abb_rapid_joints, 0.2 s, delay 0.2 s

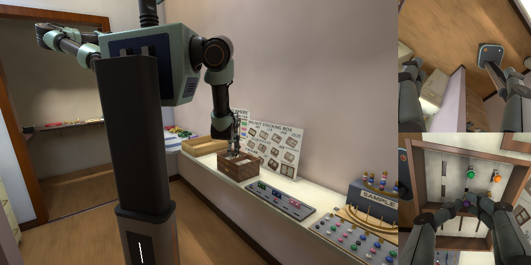R joints 16 -2 77 -4 -91 31, 517 -230 117, 4 -3 -100, 86 -50 5, 3, tips 0 -11 145, 12 9 147, -12 10 146. L joints 12 115 104 -63 96 -77, 385 489 612, 0 0 -100, 0 -100 0, 126, tips 0 75 145, 12 -74 147, -12 -74 147. Torso joints 935. Base. Camera -590 -383 569, 91 31 -26, 31 -95 -5
T_ROB_R: MoveAbsJ [16.1,-1.9,77.0,-3.6,-90.5,30.7], vmax, fine, tool0;
T_ROB_R: g_MoveTo 3.4;
T_ROB_R: Set_thumb [0.0,-11.0,144.8];
T_ROB_R: Set_index [11.5,8.8,146.6];
T_ROB_R: Set_middle [-11.5,10.0,146.3];
T_ROB_L: MoveAbsJ [12.0,114.6,103.7,-63.4,96.0,-77.5], vmax, fine, tool0;
T_ROB_L: g_MoveTo 126.1;
T_ROB_L: Set_thumb [0.0,75.1,145.4];
T_ROB_L: Set_index [11.5,-74.1,146.5];
T_ROB_L: Set_middle [-11.5,-74.1,146.5];
Set_torso [934.8];
Set_base [0.0,0.0,0.0];

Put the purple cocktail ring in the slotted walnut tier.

T_ROB_R: MoveAbsJ [18.7,-0.9,72.2,-1.3,-90.7,34.2], vmax, fine, tool0;
T_ROB_R: g_MoveTo 0.0;
T_ROB_R: Set_thumb [0.0,-7.1,143.2];
T_ROB_R: Set_index [11.5,5.3,144.6];
T_ROB_R: Set_middle [-11.5,7.0,145.1];
T_ROB_L: MoveAbsJ [12.0,114.6,103.7,-63.5,96.1,-77.5], vmax, fine, tool0;
Set_base [0.1,0.0,0.0];
